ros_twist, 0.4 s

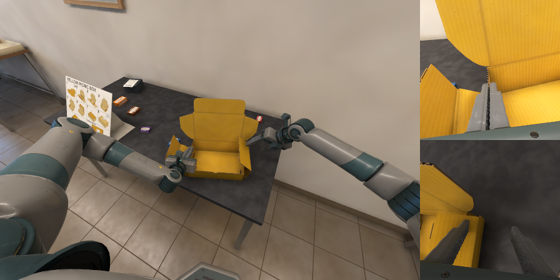R 720 -58 90, 29 49 -82, 16 -87 -46, 77. L 637 259 67, 93 5 -37, 6 -100 0, 2. Base. Head 15 46. Camera 131 21 709, 67 18 -72, 26 -97 0

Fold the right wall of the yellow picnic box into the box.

right_twist: {linear: {x: -0.025, y: 0.131, z: -0.037}, angular: {x: -0.28, y: -0.32, z: -0.13}}
right_gripper: {position: 0.053}
left_twist: {linear: {x: 0.000, y: 0.001, z: 0.000}, angular: {x: 0.00, y: 0.00, z: 0.00}}
left_gripper: {position: 0.000}
cmd_vel: {linear: {x: 0.000, y: 0.000}, angular: {z: 0.000}}
head: {pan: 0.00, tilt: 0.00}
